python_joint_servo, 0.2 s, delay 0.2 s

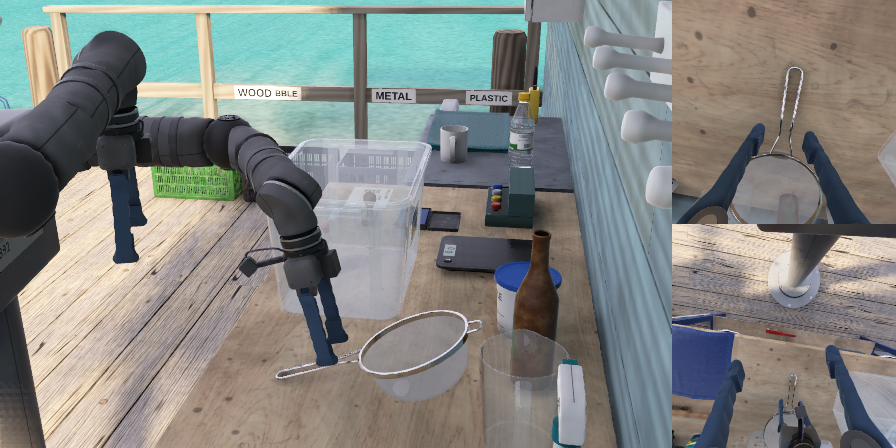R joints 115 34 -79 125 -99 121 -139, 327 -94 269, 0 0 -100, -20 98 0, 124. L joints 89 8 -89 77 -132 98 -148, 615 -56 71, 23 -8 -97, 14 99 -5, 60. Camera 730 -1185 729, -8 92 -37, 100 8 -2
right.servo_j([2.013, 0.601, -1.383, 2.177, -1.736, 2.105, -2.419])
right.gripper.move(0.124)
left.servo_j([1.550, 0.143, -1.550, 1.342, -2.309, 1.709, -2.586])
left.gripper.move(0.060)

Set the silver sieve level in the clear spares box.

right.servo_j([2.013, 0.601, -1.385, 2.175, -1.737, 2.105, -2.420])
left.servo_j([1.485, 0.143, -1.566, 1.335, -2.347, 1.647, -2.557])
